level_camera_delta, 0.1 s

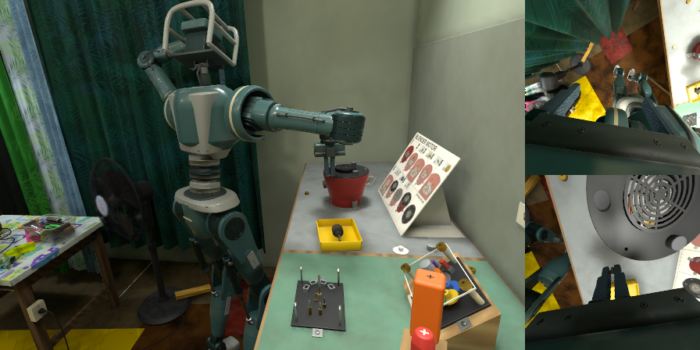R 230 376 1135, 0 100 1, 100 0 -6, 8. L -224 18 1496, 0 100 0, 69 0 -72, 110. Base. Camera 541, -2 30 95, 100 8 0

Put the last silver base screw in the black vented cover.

R525482521500513500492 L500500500 B500500500
